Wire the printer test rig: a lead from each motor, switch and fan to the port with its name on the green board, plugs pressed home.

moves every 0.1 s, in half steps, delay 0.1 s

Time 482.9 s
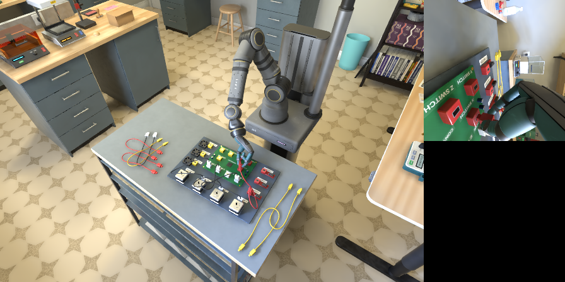C547 R521715412466578447579494440003t513528604i513550605m506537553e536629508

Rt503518494i503482493
Rt504520492i504480491
Rt504521492i504479491
hold
hold
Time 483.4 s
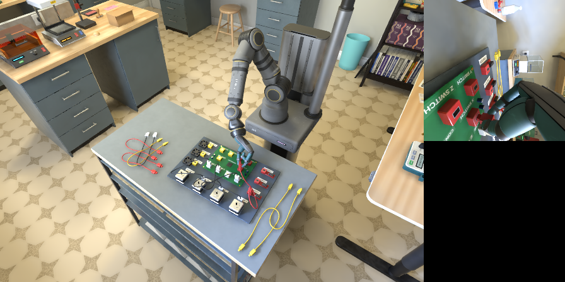C547 R521715412466578447579494439002t513528604i513549605m506537553e536629508

R499504498498502497500
R498506501496506495500
R498508501495508494500
R497508500496508495500
R499508498497506493500
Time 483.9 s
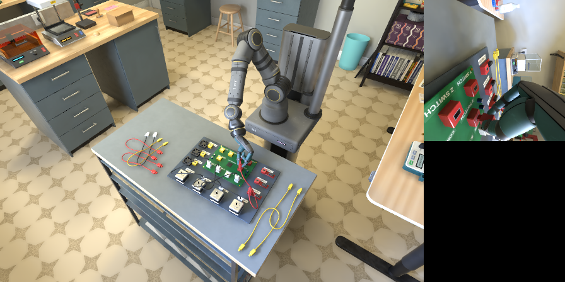C547 R521715412466577447578491438002t512528604i513549605m506537553e534631510

R499510498498506494500
hold
R496508498499504498500
hold
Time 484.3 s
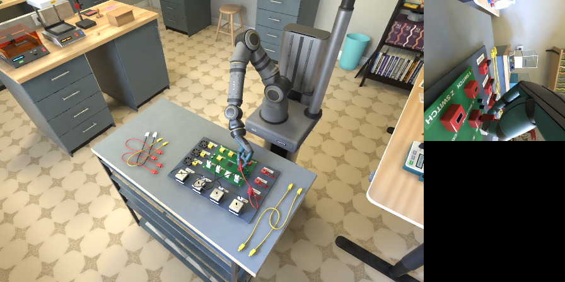C547 R521716412467578446575487435002t511529604i513549605m506537553e532633512

Rt507521492i504480491
hold
Rt508524490i505477489
Rt508527487i506474486
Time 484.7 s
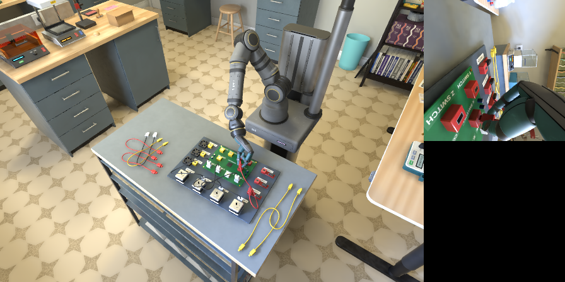C547 R521716412467577446574486435002t511529604i513549605m506537553e532633512

hold
hold
Rt508527487
R498508497499500498500
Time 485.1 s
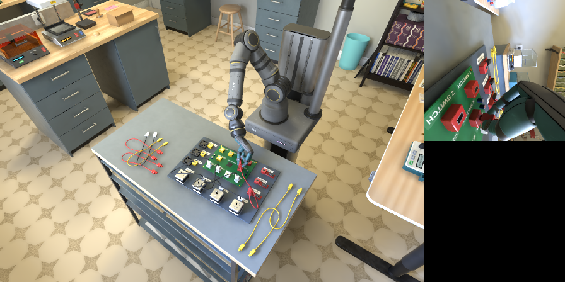C547 R521716412467577446574487435002t512529604i513549605m506537553e532633512

R498508497496500495500
R496510498496498495500
R496512498498498494500
hold
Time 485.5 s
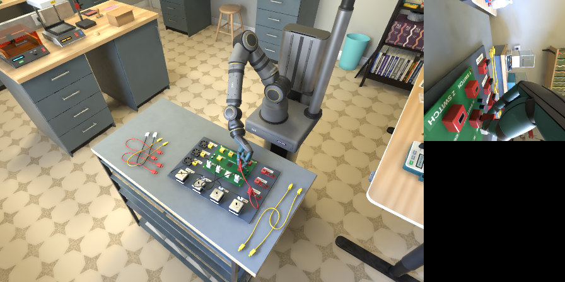C547 R521716413468577444575484435002t511529604i513549605m506537553e530634513

R496514495
R496514495
R496514495
R499510496
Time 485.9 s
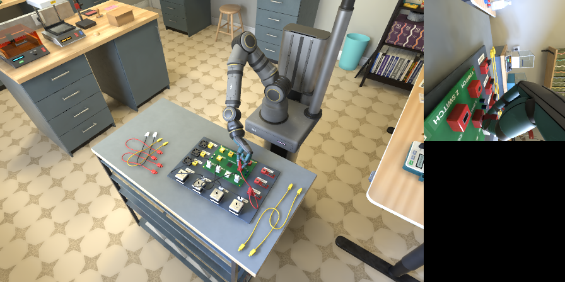C547 R520717412470577444575483436002t512529604i513549605m506537553e529635513

R499510498
hold
hold
hold
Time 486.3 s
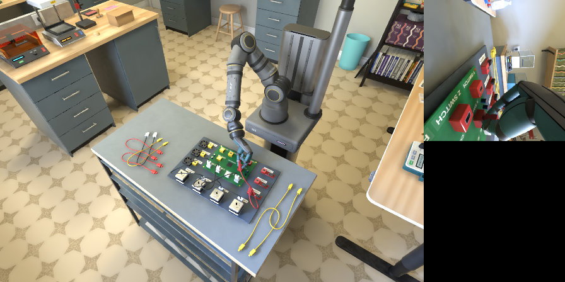C547 R520718412470577444575483436002t512529604i513549605m506537553e528636513

R499506496502498503500
R499504496506494508500
R499504496509492511500
R499502496509490511500
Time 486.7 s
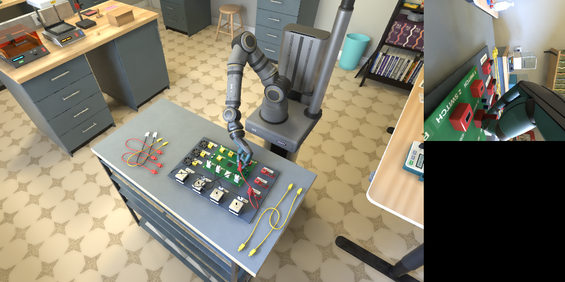C547 R520718412469577445576486437002t513529604i513549605m506537553e529635512

R501502494509492511500
R499502496509492511500
hold
hold
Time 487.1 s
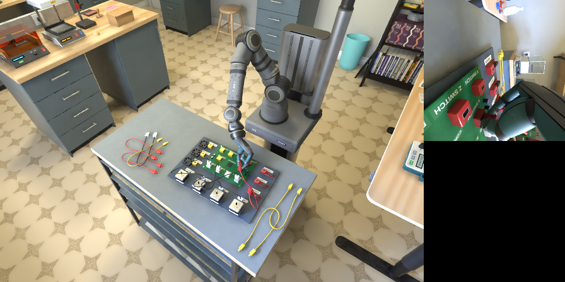C547 R520718412466578447581495441002t515529604i513549605m506537553e533630507

hold
Rt505525488i505476488
Rt504522491i504479491
R500502497t504519492i504481492
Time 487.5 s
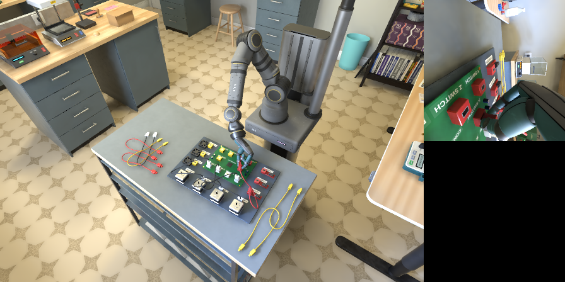C547 R520718412466578447581496441002t515529604i513549605m506537553e534630507

Rt503517493i503483493
R500500497t503516494i503484494
R500498497t503515494i503485494
R499494498t502515495i502486495
